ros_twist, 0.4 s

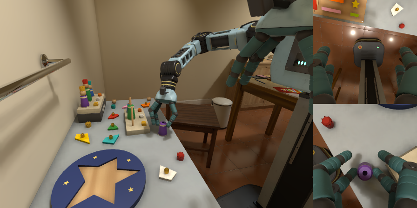R 465 -275 62, 32 38 -87, 76 -65 0, 42, tips 19 -29 131, 19 30 131, -19 21 133, -19 -21 134. L 432 58 296, 0 0 -100, 0 -100 0, 112, tips 19 66 131, 19 -66 131, -19 -66 131, -19 66 131. Base. Camera 700 203 368, -37 -84 -39, -92 39 2

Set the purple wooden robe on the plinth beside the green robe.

right_twist: {linear: {x: 0.024, y: -0.017, z: 0.162}, angular: {x: 0.00, y: 0.00, z: 0.02}}
right_gripper: {position: 0.042}
right_thumb: {thumb_x: 0.000, thumb_y: 0.000, thumb_z: 0.000}
right_index: {index_x: 0.000, index_y: 0.000, index_z: 0.000}
right_middle: {middle_x: 0.000, middle_y: 0.000, middle_z: 0.000}
right_ring: {ring_x: 0.000, ring_y: 0.000, ring_z: 0.000}
left_twist: {linear: {x: 0.000, y: 0.000, z: 0.000}, angular: {x: 0.00, y: 0.00, z: 0.00}}
left_gripper: {position: 0.112}
left_thumb: {thumb_x: 0.000, thumb_y: 0.000, thumb_z: 0.000}
left_index: {index_x: 0.000, index_y: 0.000, index_z: 0.000}
left_middle: {middle_x: 0.000, middle_y: 0.000, middle_z: 0.000}
left_ring: {ring_x: 0.000, ring_y: 0.000, ring_z: 0.000}
cmd_vel: {linear: {x: 0.000, y: 0.000}, angular: {z: 0.000}}
